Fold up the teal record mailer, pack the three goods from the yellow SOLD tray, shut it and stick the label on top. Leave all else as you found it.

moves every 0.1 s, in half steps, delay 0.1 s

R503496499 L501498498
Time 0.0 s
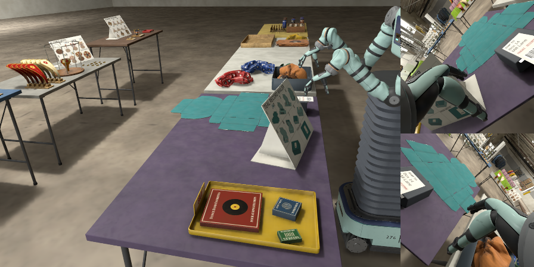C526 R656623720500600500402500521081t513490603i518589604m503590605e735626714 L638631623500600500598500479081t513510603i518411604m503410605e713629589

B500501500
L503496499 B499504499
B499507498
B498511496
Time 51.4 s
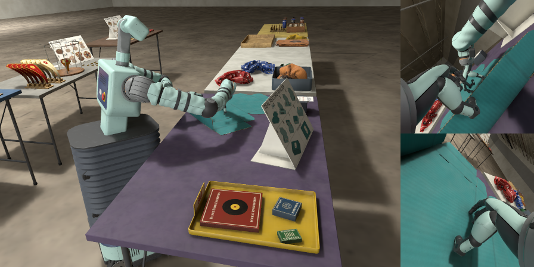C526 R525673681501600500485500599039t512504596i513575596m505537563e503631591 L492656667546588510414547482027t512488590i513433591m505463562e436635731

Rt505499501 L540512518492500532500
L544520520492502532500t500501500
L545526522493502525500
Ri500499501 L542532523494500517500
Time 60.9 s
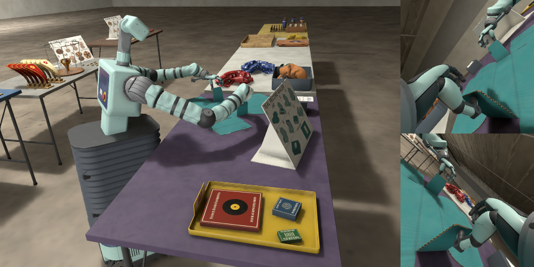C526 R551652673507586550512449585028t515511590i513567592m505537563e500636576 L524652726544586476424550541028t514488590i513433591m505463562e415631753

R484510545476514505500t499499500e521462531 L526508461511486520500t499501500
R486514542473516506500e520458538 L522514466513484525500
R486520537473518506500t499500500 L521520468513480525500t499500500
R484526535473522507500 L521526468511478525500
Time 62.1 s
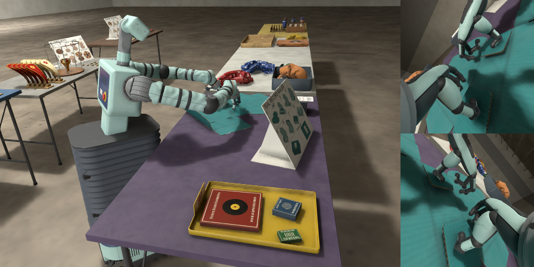C526 R545671689506599512545486588029t512511591i513567592m505537563e504628595 L534671712513599497402513516029t513489590i513433591m505463562e436623739

R496498498
hold
hold
R500482496 L495482502500502500500
R502460490500496500500t501500500 L491460509500504500500e500476511
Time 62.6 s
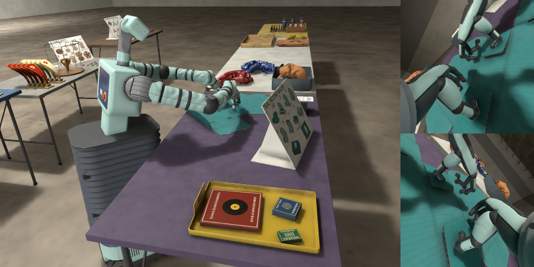C526 R545671689506599513545486588028t512512591i513567592m505537563e504628595 L534671711513599498402514516029t513489590i513433591m505463562e435623739

R506448481500492500500 L487448518501508498500
R509450471500490500500t501499500 L482448525500510500500
R512458464500490500500 L479458532500510500500
R515468461500490500500 L477468536500510500500
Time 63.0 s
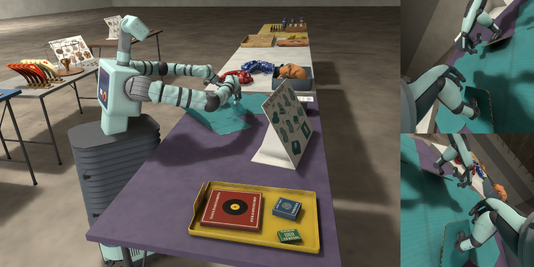C526 R547662686506599513541486590028t513511591i513567592m505537563e506624591 L532662715514599497403514521029t513489590i513433591m505463562e433618744

R516478463499492502500t499500500 L477478536500510500500
R515486467499492502500 L480486530500508500500
R512492468500492500500 L481492529499506502500
R510496467500494500500 L481496527499506502500
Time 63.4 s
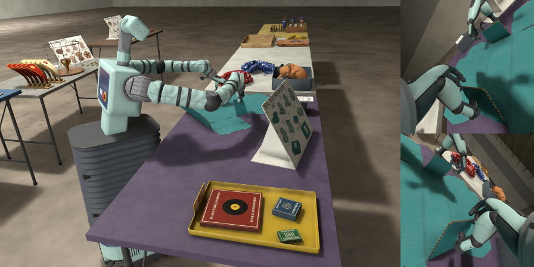C526 R551657678504599513535486593029t513511591i513567592m505537563e506621586 L528657723514599496405514528029t513489590i513433591m505463562e428616749

R511498470500494500500 L483498528500506500500
R510500474500494500500 L484500526500506500500
R506500481500496500500 L487502518500506500500
R503500488 L491500509
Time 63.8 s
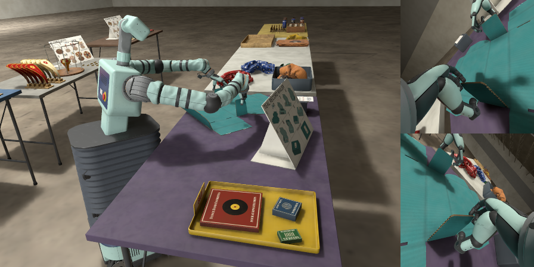C526 R554657671504599513529486595029t513511591i513567592m505537563e506622582 L524657730513599495406514533029t513489590i513433591m505463562e424617751

hold
hold
hold
hold
R485472489500496500500t500498501i500503501 L504496500
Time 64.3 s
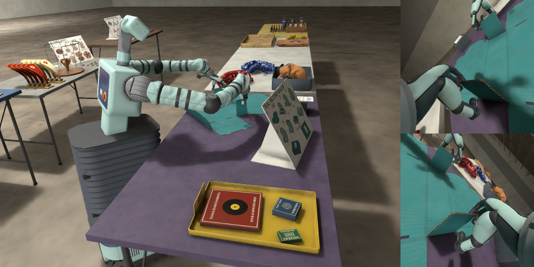C526 R554658670504599513529486595029t513511591i513567592m505537563e506622581 L524658730513599495407514533029t513489590i513433591m505463562e424617752

R471448481500492500500t501494504i500507505 L511498500
R461452478500488500500 L514496502501502498500
R454468480498484499500t500496504 L516496503
R438486492496478500500 L519498502499502497500
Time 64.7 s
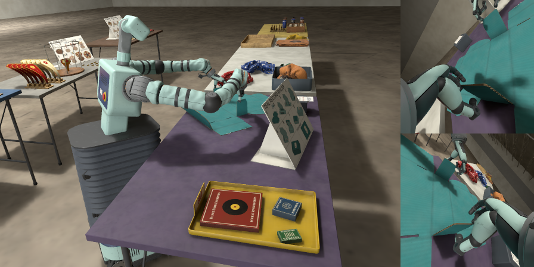C526 R548650666503599513523486596037t513506594i513574596m505537563e506619576 L527658731513599495407514534029t513489590i513433591m505463562e426618750

R425502506490470502500 L521498503
R414512521488466503500 L520498505501502498500
R407516531486466502500 L520496505501504498500
R402518537487468501500 L520496505
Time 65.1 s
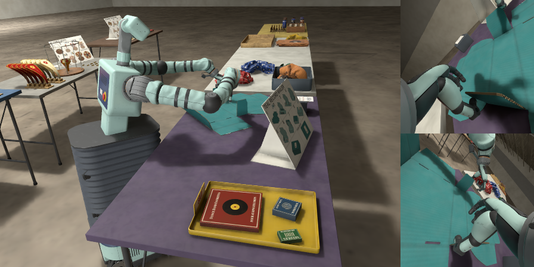C526 R529652669501600505498495600038t513505596i513575597m505537563e506619576 L533658732514599494408515536029t513489590i513433591m505463562e432618744

R402520542488474501500 L518496504501502498500
R408524544493484501500 L519496502499502497500
R411528548 L517496501
R415534552 L513498501501502498500
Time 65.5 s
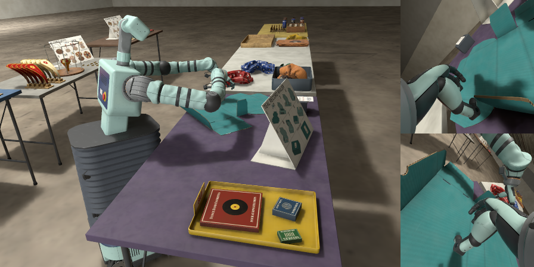C526 R509658679500600500485500599038t513505596i513575597m505537563e506622584 L537658733515599493409516538029t513489590i513433591m505463562e438617739

R418538555 L510496502
R426540552 L509496500
R438542545500498500500 L505496498
R458540530
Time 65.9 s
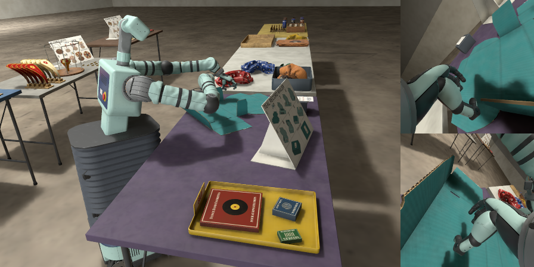C526 R495666689500600499485501599038t513505596i513575597m505537563e505626593 L540658733515599493409517539029t513489590i513433591m505463562e441616735

R481534513502500501500 L496496498
R491528505
R496522500
R497512501
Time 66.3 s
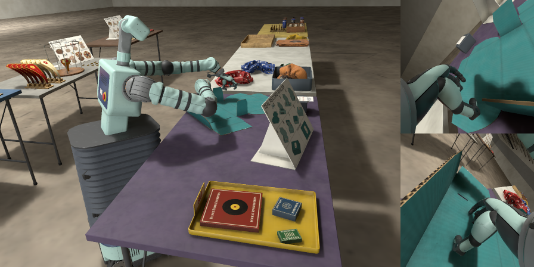C526 R491673693500600500484500599039t513504596i513574596m505537563e502632597 L540658734516599494409517538029t513489590i513433591m505463562e441616734

R498512499
Ri500500501
hold
hold
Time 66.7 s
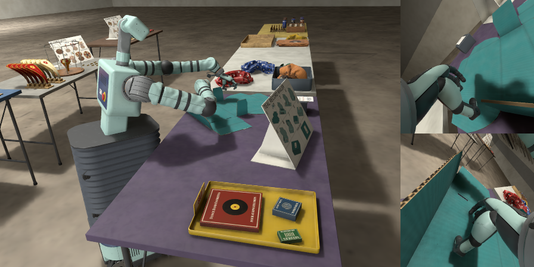C526 R491673693500600500484500599039t512504595i512574596m505537563e502632597 L540658733516599494409517538029t513489590i513433591m505463562e442616733

hold
Ri501500501 Lt501503503i500494502m500499504
Lt502514509i500480504m499490520
Rt502501501 Lt501526508i503467501m498461534
Lt499534499i505468497m498435525
Ri501500502 Lt499528491i504480495m499437506
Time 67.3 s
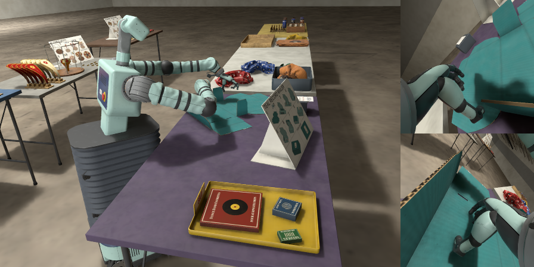C526 R491673693500600500485500599039t512504595i513574596m505537563e502632597 L540658733516599494409517538072t514508600i514406595m504441593e442616733

Li502490495
hold
Rt502502501 Lt499502497
L498500499
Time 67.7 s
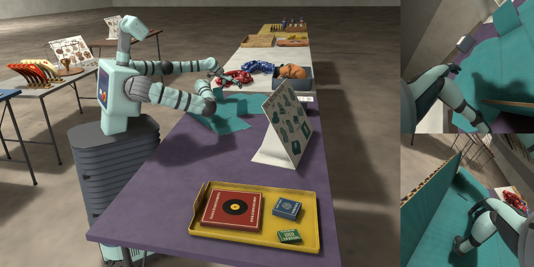C526 R491673693500600500485500599039t513504596i513574597m505537563e502632597 L540658733516599494409517538081t513531590i517391589m503390591e442616734

L496522498
L496544500
R498514499 L495556502501500503500
L494556499501502503500
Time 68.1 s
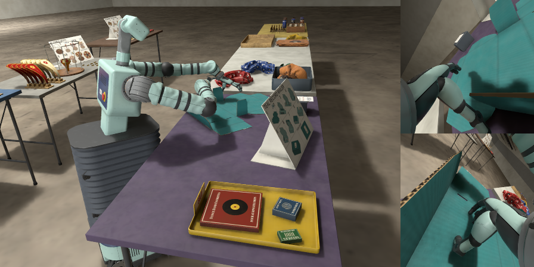C526 R491673693500600500485500599039t513504596i513574597m505537563e502632597 L540665734515599494409517539081t512531589i517390589m503389591e442618732

Ri500501501 L490538493502504501500
Rt502503501 L484516491500508500500
L475498487497516497500
L470488480494524493500
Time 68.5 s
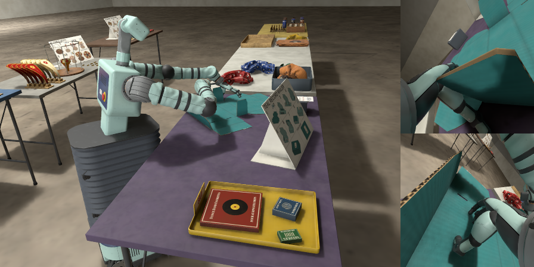C526 R491673693500600500484500599039t513504596i513574597m505537563e502632597 L538671732515599492412517545081t512531589i517390589m503389591e442623731

L469478477491526485500
L470474474486524478500t502501499
Ri499501500 L468476473484524477500e462532531
L465482471484524477500t503501499e464532526
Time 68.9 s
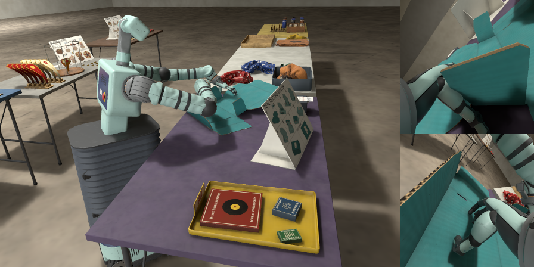C526 R491673693500600500484500599039t513504596i513574597m505537563e502632597 L532666726524595480425531559081t511531589i517390589m503389591e434628738

L458490472486522483500
L452500474490522489500
L452510474494520493500t504501500
L457504479498514495500t502500500
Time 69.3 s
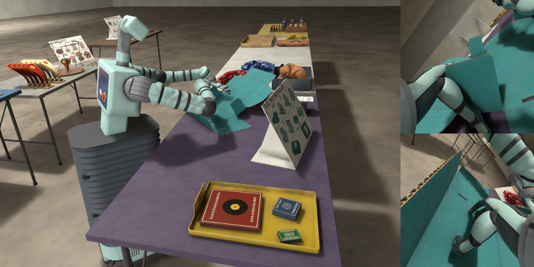C526 R490673693500600500484500599039t513504596i513574596m505537563e502632598 L524664721527592470437540567081t513531588i517390589m503389591e429632742

Rt501504501 L455508478501512498500t499500500
Ri499501501 L453512479504512502500
L452518485512514508500
L450524489518512514500
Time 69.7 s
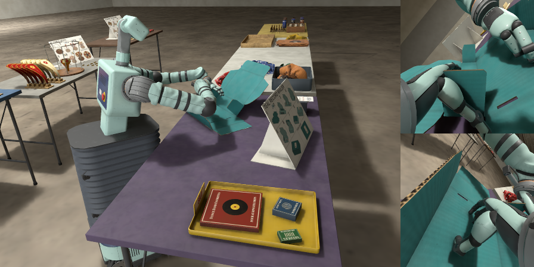C526 R490673693500600500484500599039t512504596i513574596m505537563e502632598 L514665716523593471444537574081t513531589i517390589m503389591e422635746

L453528492523510517500
L455530497527510519500
Rt502504502 L461530500527508519500
L464530502523504517500
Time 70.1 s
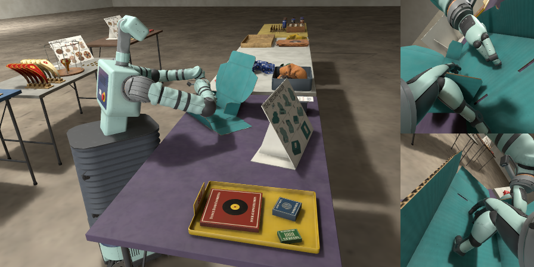C526 R490673693500600500484500599039t512504596i513574597m505537563e502632598 L504670715509599488446515583081t513531589i517390589m503389591e418632750

L470530500517502512500
L477530498510502507500
L482528496504500506500
Rt503504501 L486526498502500505500
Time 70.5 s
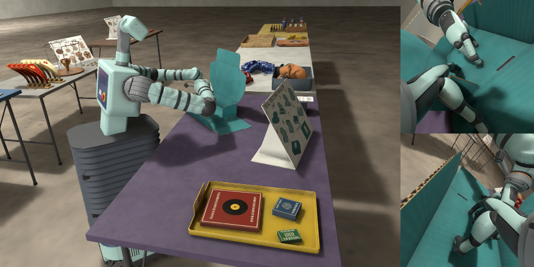C526 R490673693500600500484500599039t512504596i513574597m505537563e502632598 L497675715502600499447502585081t513531589i517390589m503389591e417630752

Le500500500
L497516503
Li501500501m503502502
Lt501500501
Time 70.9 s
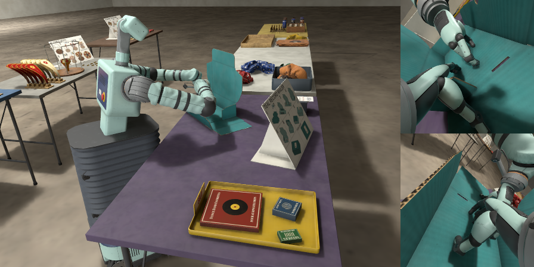C526 R490673693500600500484500599039t512504596i513574597m505537563e502632598 L496676715502600500447501585081t512532589i518390590m502387589e415630753

R503510499 Li501500501m503503503
R505490494
R508468486 Lt500499501m503504503
R512448477t501500500i500499500 L497514501t500499500
R516442463t498497499 Lt499499500m503505503
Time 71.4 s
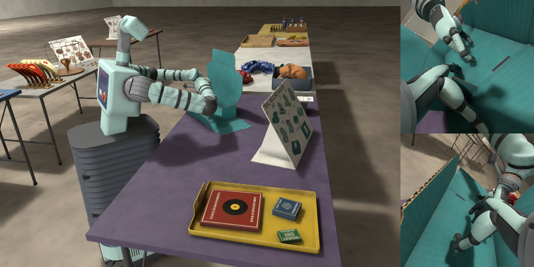C526 R492669691500600500484500599036t515508597i512575597m505537563e503631596 L496676715502600500447501585081t513531589i518390590m503387590e415630753

R523440443500498500500 Lt500499500
R530442424500496500500 Lm503506503
R534446410499494502500
R537454403497492501500 Lt501499501m503506504
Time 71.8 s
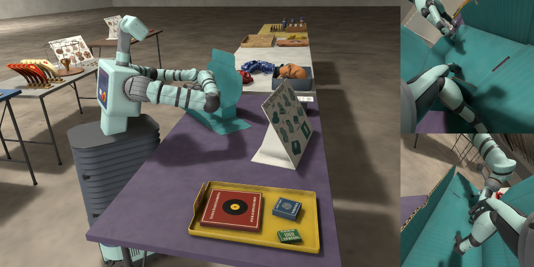C526 R498655674500600501482499598038t513505596i512574597m505537563e506620579 L496676714502600500447501585081t512531588i518390590m503388590e415630753

R535464397497492501500 Lm503506504
R529474397499494502500 Li499501500
R520486397498494504500 Lt501499502m503507504
R510496399496494505500
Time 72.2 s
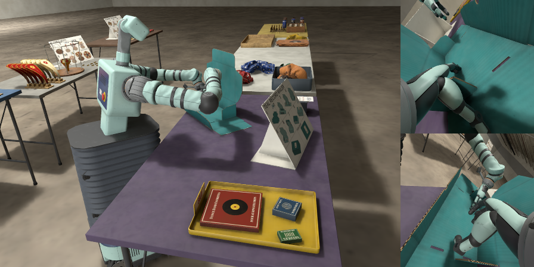C526 R504649652500600501477499597038t513505596i512574597m505537563e502613558 L496676714502600500447501585081t513531588i518390590m503388590e415630753

R497500398496494505500
R487500398495494506500 Lm503507504
R478502398494494508500 Lm502508504
R475502399495496511500
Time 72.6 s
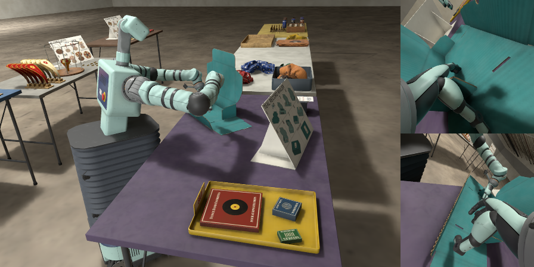C526 R502649632497600499474501596038t513505596i512574597m505537563e494608543 L496675714502600500447501585081t513531589i517390590m504388590e415630753

R477500409495496511500 Li500499500
R481500426494496508500 Lm502508505
R489500456 L497516503
R497498483
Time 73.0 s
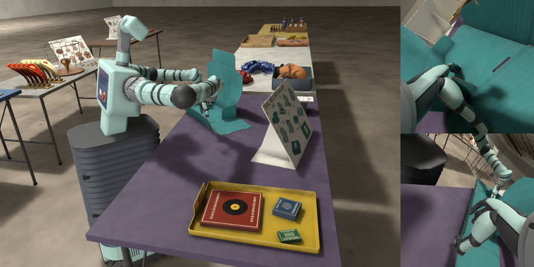C526 R498650614491600496471502596038t513505596i512574597m505537563e481595530 L496675714502600500447501585081t513531589i517389590m503389590e415630753

hold
Lm502509505
Lt501500500
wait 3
R501500503 Lm502509505
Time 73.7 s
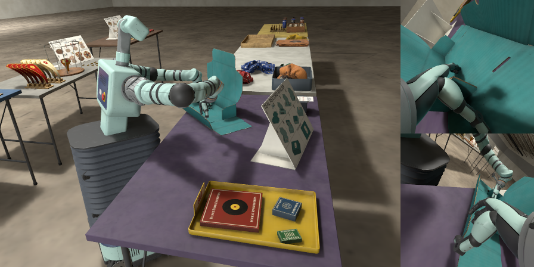C526 R498650612491599495471502596038t513505596i512574597m505537563e480593529 L497675714502600499447502585081t513531589i517389590m503389590e415630753

hold
Lm502510505
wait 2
R498524504 Lt500499501
R498554504500502500500
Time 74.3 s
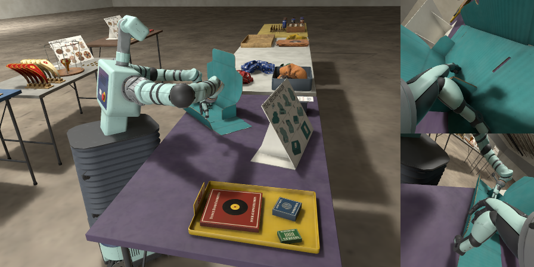C526 R498651613491599495471502596038t513505596i512574597m505537563e481595529 L497675714502600499447502585081t513531589i517389590m503389590e415630753

R501570503500504500500 Lm503510506
R501572503500504500500
R501560503499506497500
R503542503499508497500
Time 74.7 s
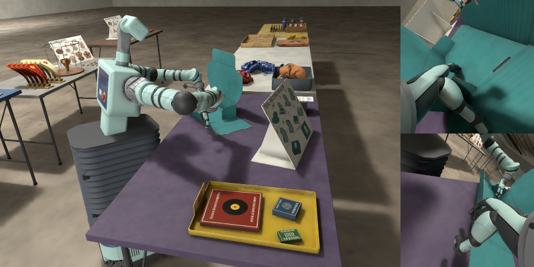C526 R498665613490599496473502596038t513505596i512574597m505537563e482603530 L497675714502600499447502585081t513531589i517389590m504389591e415630753

R517520510500512496500
R535506516501518494500 Lm502510505
R543498521501524492500
R548498526502528490500
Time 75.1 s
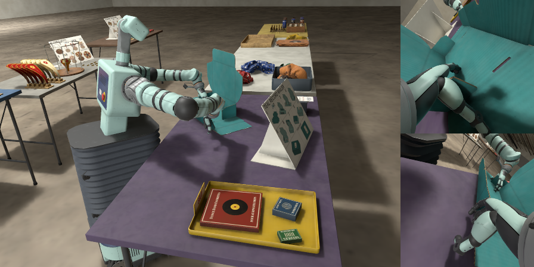C526 R503671615493600497485502599038t513505596i512574597m505537563e484608531 L497675714502600499447502585081t513531589i517389590m504389591e415630753

R545498531505534489500
R536498538504538491500 Lm502511505
R514494543499540497500i500500499
R493486550495542502500 Lt501499501
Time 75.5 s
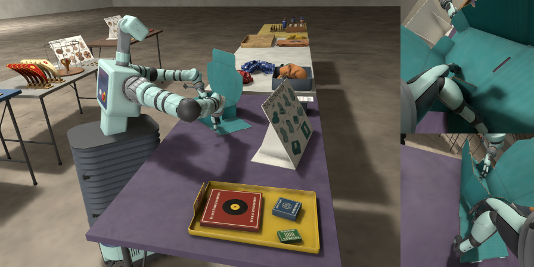C526 R512671622498600500511501599038t513505596i512574597m505537563e487611534 L497675714502600499447502585081t513531589i517389590m504389591e415630753

R477478551492542507500
R467472549491544511500
R461466539490544513500
R456464531487540514500
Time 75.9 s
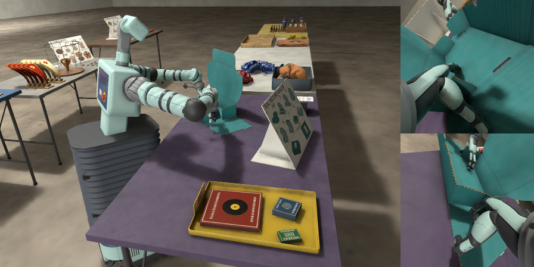C526 R507666632491599495542508590038t513505596i512574596m505537563e493613542 L497675714502600499447502585081t513531589i517389590m504389591e415630753

R452476529488528512500
R451488531491516511500i501501500
R453494536494508508500 Lt500499501m502510506
R457498542
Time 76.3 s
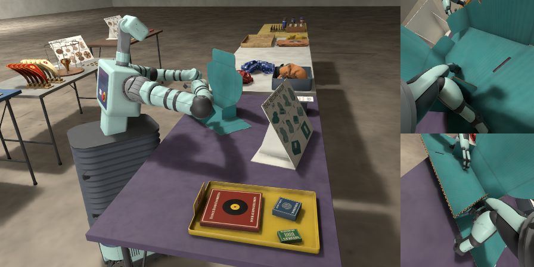C526 R496662638481598490557519580038t513505596i513574596m505537563e499614552 L497675714502600499447502585081t513531589i517389590m504389591e415630753

R465498548502494501500
R473498549504486500500
R486500537507476499500i500500501
R497502523510466498500
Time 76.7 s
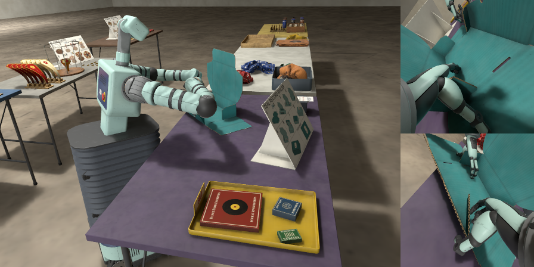C526 R489662648482598490551518584039t513505596i513575596m505537563e502618561 L497675714502600499447502585081t513531589i517389590m504389591e415630753

R503500512510458498500 Lm502511505
R506500507510456498500i500499500
R508500506510454498500
R510500507510456498500
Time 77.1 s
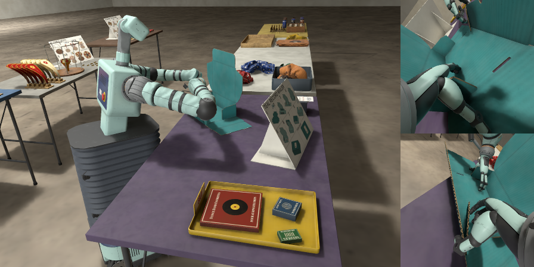C526 R490662651486599492523511597039t514504596i513575597m505537563e501621559 L497675714502600499447502585081t513531589i517389590m503389591e415630753

R508500506509462500500
R506500505507472499500
R505500504503484499500t498500500
Ri501499500
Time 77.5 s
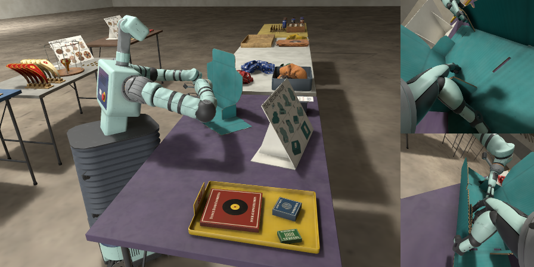C526 R492663652489599495498505600039t514504596i513574597m505537563e500622559 L497675714502600499447502585081t513531589i517389590m503389591e415630753

hold
hold
R504498502499510502500t498501500
R508496501497522501500
